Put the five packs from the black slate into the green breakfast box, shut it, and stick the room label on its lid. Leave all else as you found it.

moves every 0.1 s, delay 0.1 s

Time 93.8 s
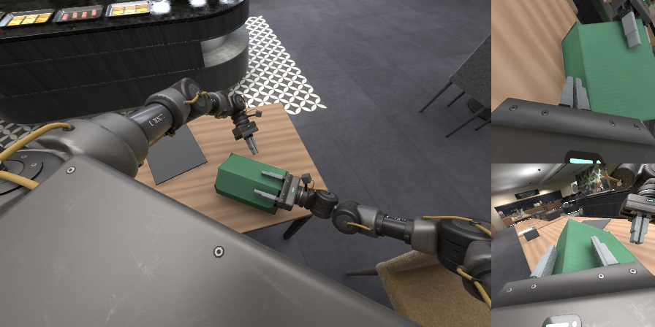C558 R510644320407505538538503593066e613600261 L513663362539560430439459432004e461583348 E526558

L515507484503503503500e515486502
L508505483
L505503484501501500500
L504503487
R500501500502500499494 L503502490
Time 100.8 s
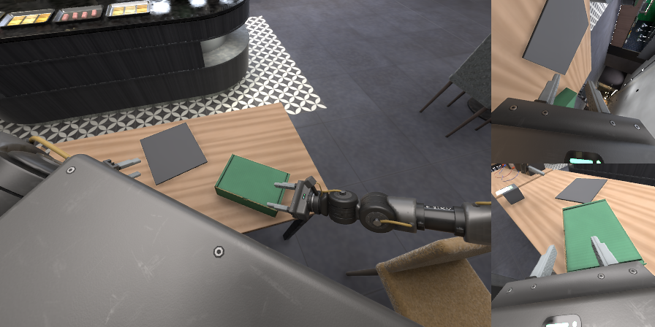C558 R521649311419547536539496592066e625580264 L403644337547551572528414543049e357552303 E526558

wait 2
B500500506
B500500517
R500500500 B500500530
R499500500 B500500540
L498500499 B500500550
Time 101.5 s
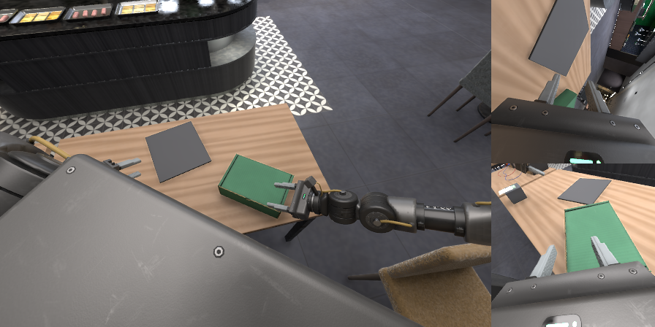C558 R521649311419547536539496592066e624580267 L403644337547551572528414543049e355552301 E526558

B500500559
R499500500 L499500499 B500500567
B500500572
B500500577
B500500578
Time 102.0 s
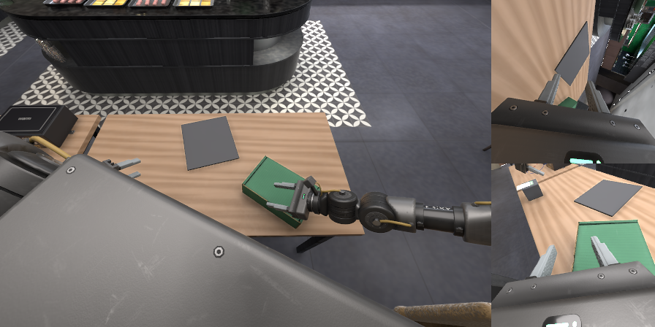C558 R521649311419547536539496592066e623580268 L403644336548551572528414543049e354552299 E526558

B500500577
L500499499500499500500 B500500575
B500500572
B500500565
L501500500 B500500558
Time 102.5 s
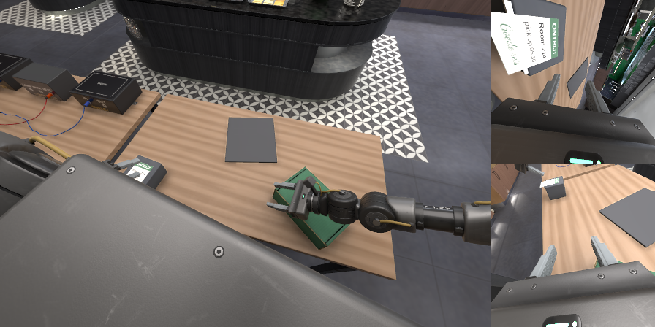C558 R521649311419547536539496592066e625580264 L403644336547551572528414543049e357553303 E526558

B500500549
B500500540
L501500501 B500500528
B500500516
R502500499 L502499501500501500500
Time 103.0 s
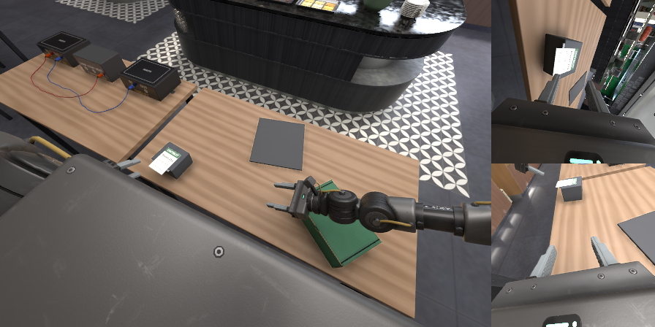C558 R521649311419547536539496592066e625580265 L403645337547551572528414543049e357553303 E526558

hold
hold
hold
hold
L501505502
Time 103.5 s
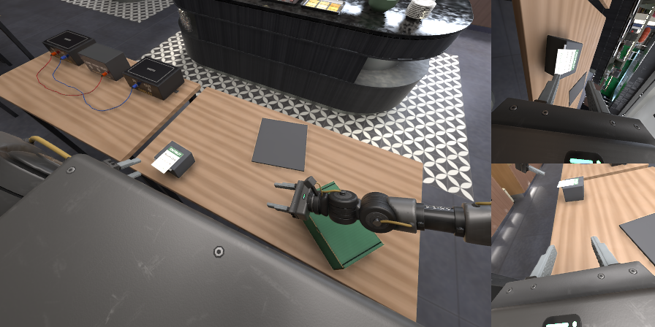C558 R521649311419547536539496592066e625580264 L403644337548551572528414543049e357552303 E526558

L504511505
L507518509
L507524511501501500500
L508527512
L508526512
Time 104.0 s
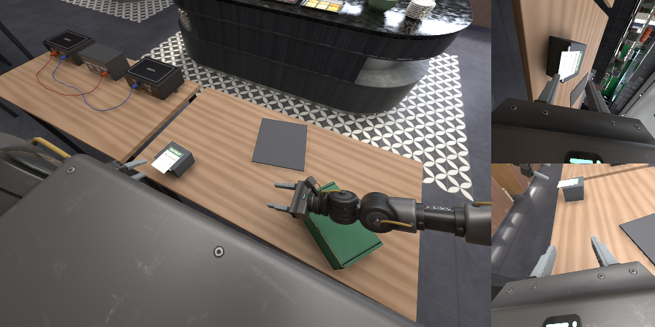C558 R521649311419547536539496592066e625580264 L405651340548551572528414542049e358559305 E526558

L510521514
L511516516500500500500
L510509515
L508504512
L504501506
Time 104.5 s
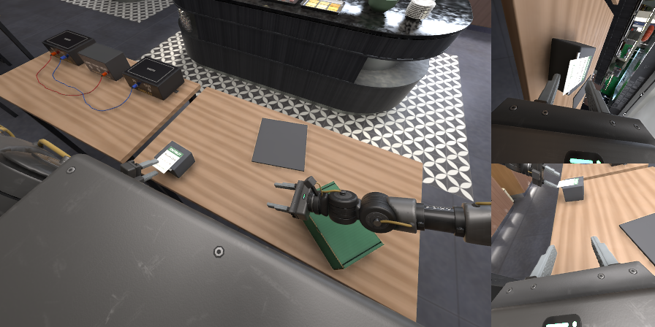C558 R521649311419547536539496592066e625580264 L411661348549550572528413541049e362569307 E526558

hold
hold
L501500500500500500460
L501500500500500500460
L500500500500500500460
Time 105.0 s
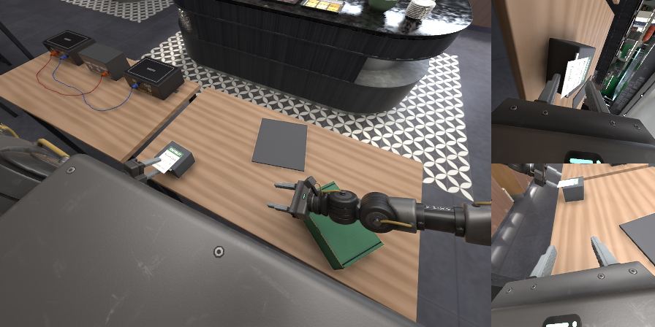C558 R522649311419547536539496592066e625580264 L412662349549550571528414542043e362569307 E526558

L500499500500500500460
L500499500500500500472
hold
hold
hold
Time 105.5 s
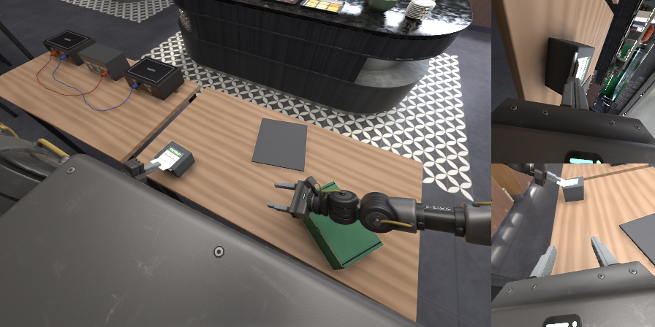C558 R521649311419547536539496592066e625580264 L412661349549550572528413541000e362569307 E526558

hold
L500496500
R501500499 L500488500
R505500496500501500500 L501479501
R511500492500503500500 L501473501
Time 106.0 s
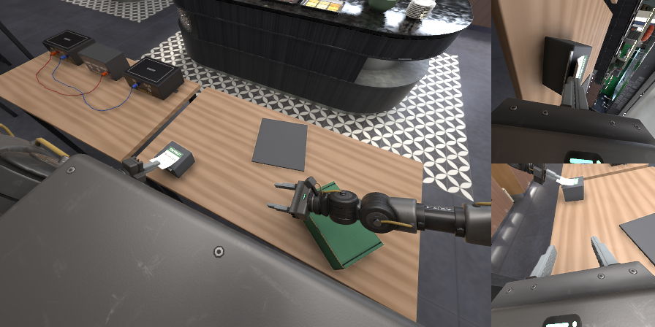C558 R522649310419547536539496592066e625580264 L412658349549550571528413541000e361566307 E526558

R521500484500506500500 L502470502
R530500477500509501500e525507461 L503470502
R538501471500511501500e530510446 L510473500500503500500
R542501468500512501500 L519476496500506500500
R543501468500513500500 L534483491500511500500
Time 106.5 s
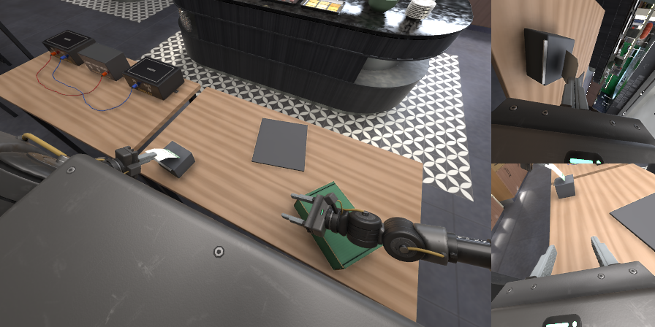C558 R536649300425547547552497585066e635582248 L415644350550550570529414541000e358553305 E526558

R543502467499513500500 L546489487500516500500
R543502468499513501500 L553492485500519500500
R543501468500512501500e515495436 L554492483500519500500
R544501468500512501500 L554492482500519500500
R545501466499513501500 L555491482500519500500
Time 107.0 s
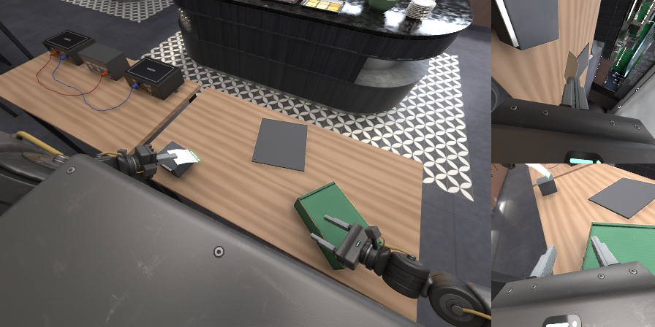C558 R559650282438547563570498571066e646581217 L440638342568551553540414531000e358551306 E526558

R544501467500513500500 L554492483500519500500
R543501467500512500500 L554493483500520500500
R544502468500512501500 L553495483500520500500
R544502468499513501500 L553497483500519500500
R541505470499512500500 L553498482499519500500e521525524
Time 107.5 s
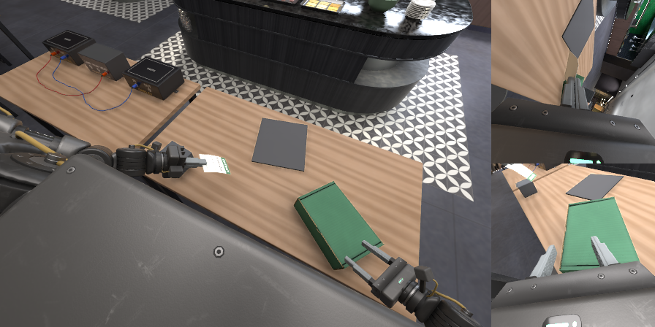C558 R582650265453547575584499554066e648573189 L468635333582551527548414515000e362558311 E526558

R535510474500511500500 L552498482499519501500e525525527
R523520485500507500500 L552499483500519501500e530527529
R510528497500503500500 L552501483500519501500
R501532504500501500500 L552501483500519500500
R498531506 L551501483500519500500
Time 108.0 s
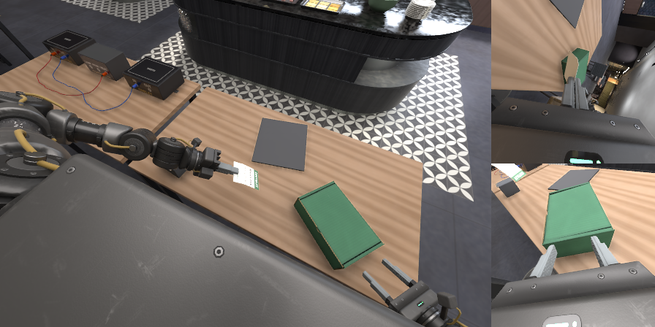C558 R594659257463547580591500542066e647572181 L495634324586551498551414497000e375572325 E526558

R498525505 L550501482500518501500
R498517503 L550500482500518501500e555515532
R499509501 L551500482500519500500
R500503501 L551500483500519500500
L549501483500519501500
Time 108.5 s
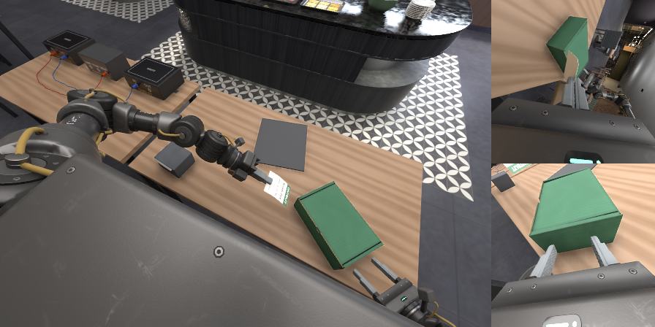C558 R593669258463547580591500542066e645582187 L524635314579552467547414479000e409584343 E526558

L549500482500519501500
L549500482500519501500
L549500483500519501500e572495512
L549500484500518500500e573491507
L549501484500518500500
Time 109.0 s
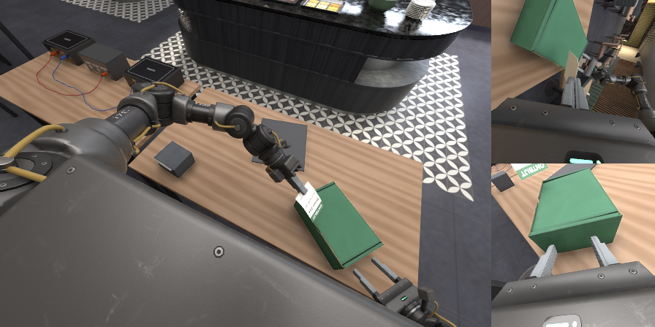C558 R593669258463547580591500542066e645581187 L550635305562552442538415464000e446583350 E526558

L548501483501518500500
L547500484501518501500
L545500485500517501500
L541500487500515500500
L530500491501511500500
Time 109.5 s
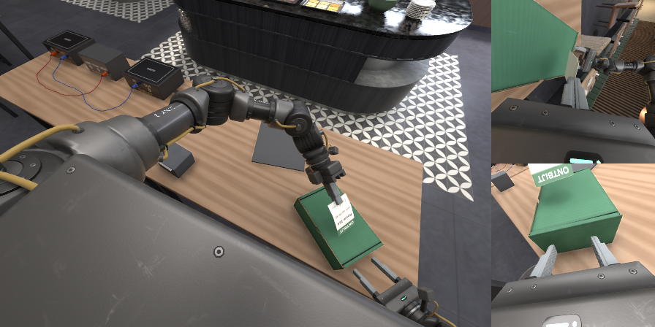C558 R593669258463547580591500542066e645581187 L572636297542552426527415455000e478577345 E526558

L518500495501507500500
L507500498
hold
hold
L500500501500500500500
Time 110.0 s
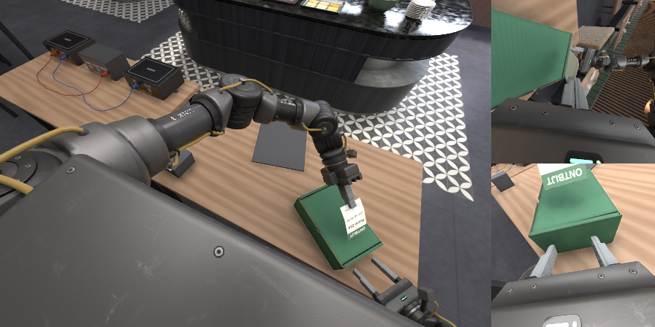C558 R594669258463547580591500542066e645581187 L579635295536553423522415452000e494573338 E526558

hold
hold
R498500503 L499507500501500500500
R496500506500501501500 L497515501
R495500508 L496523503502500501500
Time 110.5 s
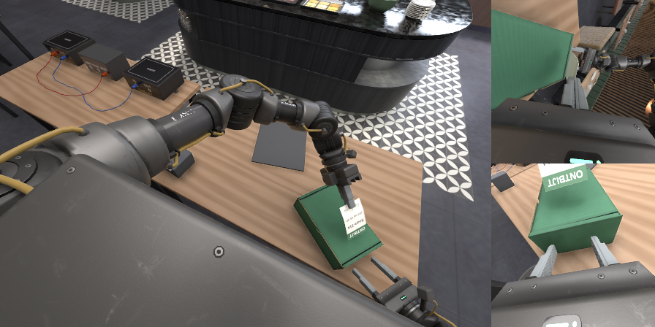C558 R593669260463547580591500541066e645582188 L579638295535553423522416451000e494574337 E526558

R495500507 L496527505503500502500
L496529507504500502500
L496528508504500502500
L496526509504500502500
R499500500 L496524508504500502500
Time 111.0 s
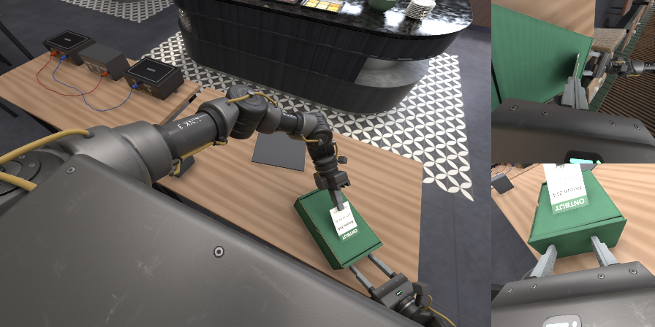C558 R592669261463547581591500541066e644583189 L577653299533559427525419446000e498578333 E526558

L496520506
L498515504502500500513
L500506501
L501497497501500500517
L501495497
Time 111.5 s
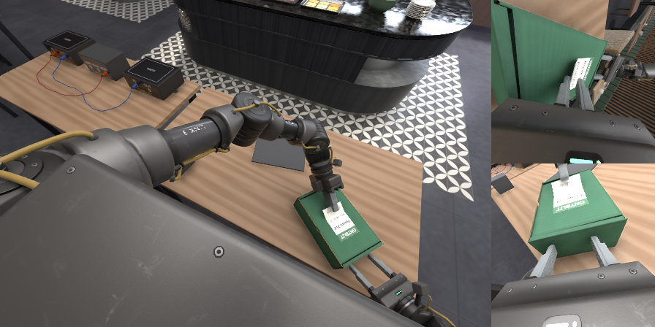C558 R591669262463547581591500541066e644583189 L576658300533562428525421444017e499580331 E526558

L500497499
L498499503
L496498508
L493497514
L492496518
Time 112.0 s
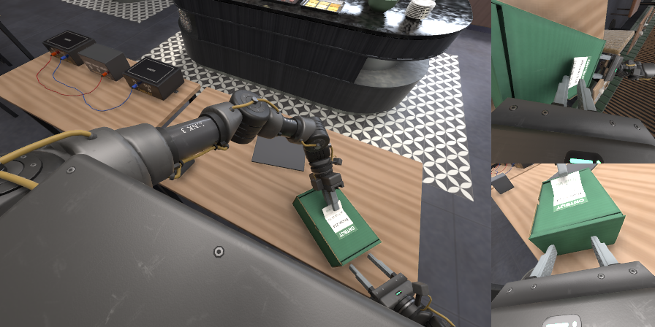C558 R591669262463547581591501541066e644583189 L575657302533562429525421444017e498579332 E526558

L493496516
L495497511
L497499505
hold
hold
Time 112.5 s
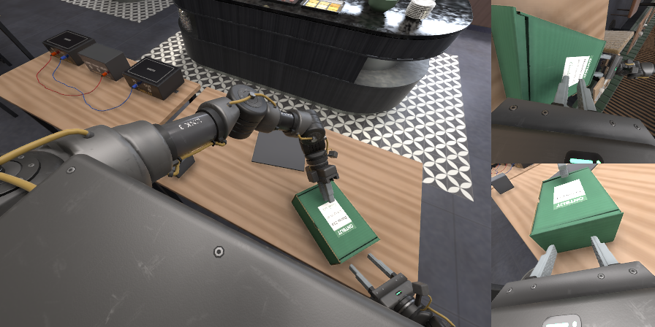C558 R591669262463547581591500541066e644583189 L573656307533562429525421444017e497577334 E526558

hold
R498499504500499499500 L500502497
R497499507 L501505494499499501500
R496500509 L502507493
R496500508499499500500 L503508492
R498500505 L505507488
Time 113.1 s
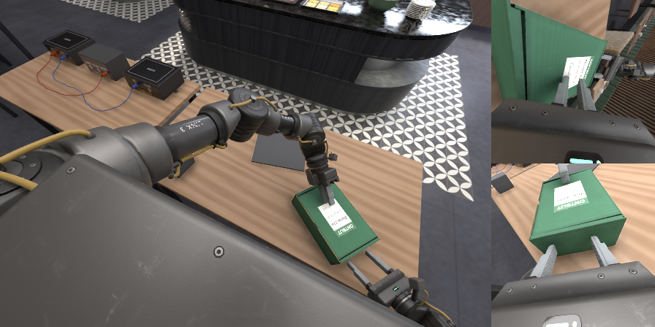C558 R590669265463547580591500542066e644584191 L573658305533561428527421445017e498580332 E526558

L508504483
L510503476
L513503470
L513503470
L514503471
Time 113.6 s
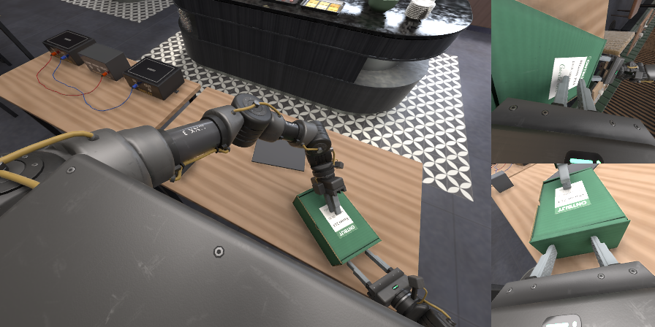C558 R590669264463548579591500542066e645583191 L578659297533562429527422444017e499581331 E526558

L512503470
L512503471
L510503474
L508503480
L505503488
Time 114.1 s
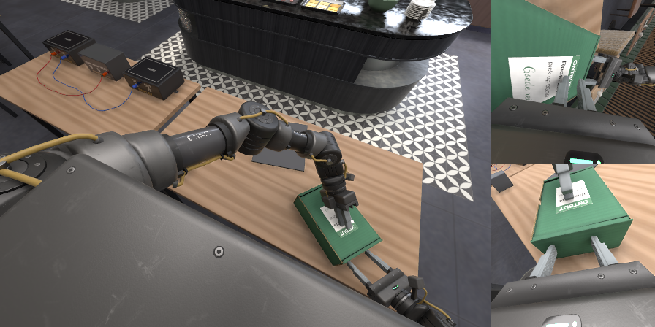C558 R590669264463548580591500542066e645583191 L583659285533562429527422444017e504583325 E526558

hold
hold
hold
hold
R498499506502499500500 L502503492
R497499508502499501500 L504503489
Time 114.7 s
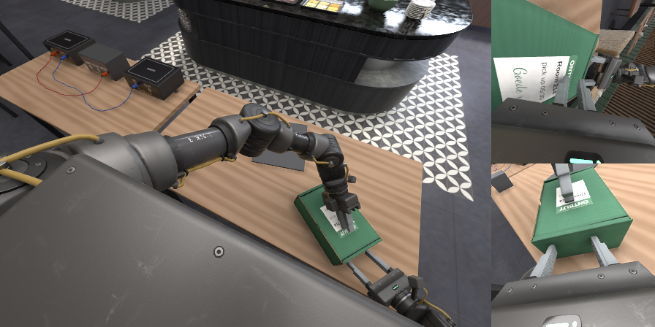C558 R591669264463548580591500542066e645584191 L584659284533562429527422444017e504583325 E526558

L505503486
L505502488
L503498491
R499499504 L501491496499500500507
R501496498 L498480506
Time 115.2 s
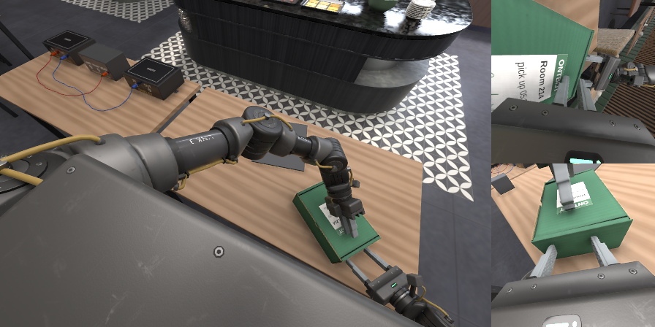C558 R590669266462546580590500543066e644584191 L585658279533562428527421444017e505583323 E526558

R503492492500500500507 L494470515500500499523
R506486484 L489465522
R510480478500500500514 L486463527500500500518
R512477476 L486465528
R512478476 L488468526500500500506
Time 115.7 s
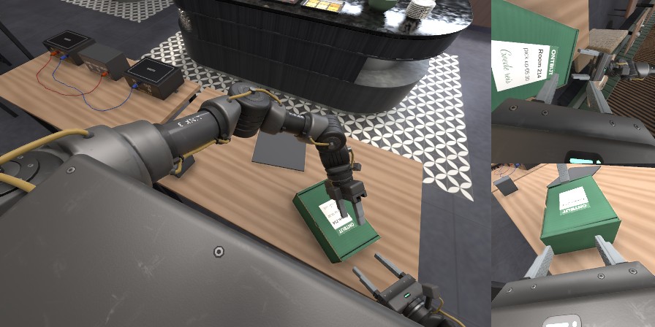C558 R594661258462547580590500543080e646575183 L580640290534562429527421444056e497573336 E526558

R508483482 L491478518
R505489488 L494486511
R502495495 L498494505
L500498502
R500500500 L500500500
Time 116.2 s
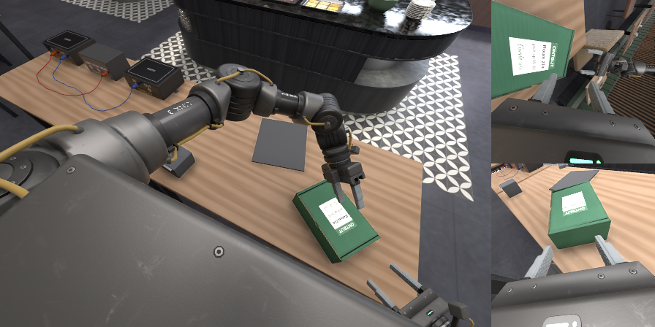C558 R596656252462546580590500543080e647568177 L578633296534562429527421444061e493568340 E526558

hold
hold
hold
hold
hold
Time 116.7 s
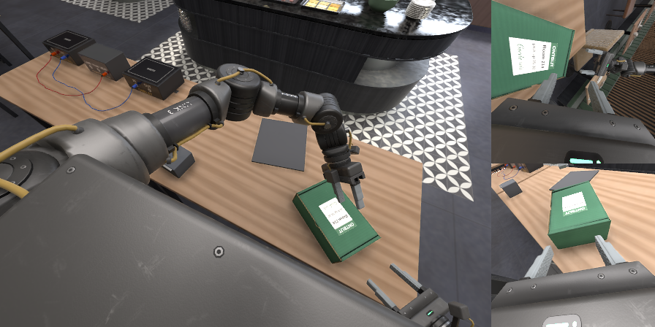C558 R596656252462546580590500543080e647568177 L578633296534562429527421444061e493568340 E526558

hold
hold
hold
hold
hold
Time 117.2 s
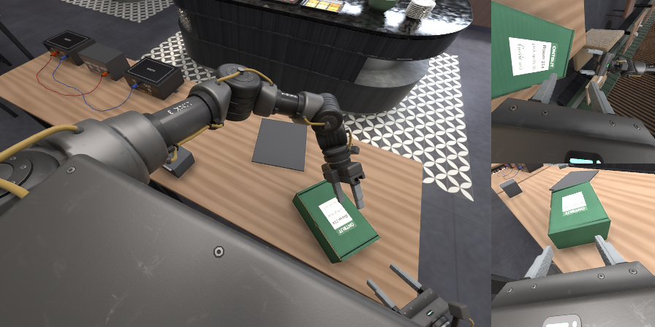C558 R596656252462546580590500543080e646569177 L578633296534562429527421444061e493568340 E526558

done
